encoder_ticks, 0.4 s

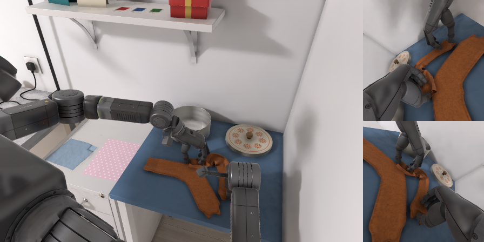R joints 26 52 -9 112 56 -74 4, 494 -324 18, 3 2 -100, 94 35 3, 26, tips 15 26 124, 21 67 126, 4 68 125, -13 68 122, -28 70 109. L joints 86 1 -87 69 70 -50 12, 553 -164 16, 2 -2 -100, -53 85 -3, 27, tips 15 -26 124, 21 -68 126, 4 -68 125, -13 -68 121, -27 -70 109. Torso joints 198. Base. Camera -32 -460 681, 69 41 -60, 52 -86 0
2341,2639,1946,3325,2690,1202,2095,26,15,26,124,21,67,126,4,68,125,-13,68,122,-28,70,109,3026,2062,1059,2828,2846,1479,2184,27,15,-26,124,21,-68,126,4,-68,125,-13,-68,121,-27,-70,109,198,0,0,2048

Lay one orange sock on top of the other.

2340,2635,1940,3320,2679,1207,2094,26,15,27,124,22,68,126,4,68,125,-13,68,122,-28,70,109,3022,2057,1058,2820,2845,1483,2180,28,15,-25,124,21,-68,126,4,-68,125,-13,-69,121,-27,-70,109,198,0,0,2048
